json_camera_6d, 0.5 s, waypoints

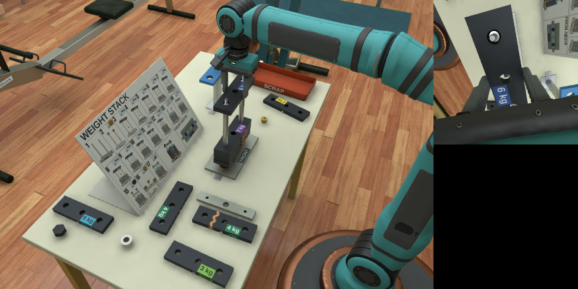R 54 -158 1072, 1 71 70, -90 -30 32, 54. Base. Camera 914, 0 -71 -71
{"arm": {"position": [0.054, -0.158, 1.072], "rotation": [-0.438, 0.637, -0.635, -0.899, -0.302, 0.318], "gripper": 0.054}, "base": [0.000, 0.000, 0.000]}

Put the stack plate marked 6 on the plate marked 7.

{"arm": {"position": [0.054, -0.091, 1.138], "rotation": [-0.438, 0.637, -0.634, -0.895, -0.247, 0.371], "gripper": 0.048}, "base": [0.000, 0.000, 0.000]}
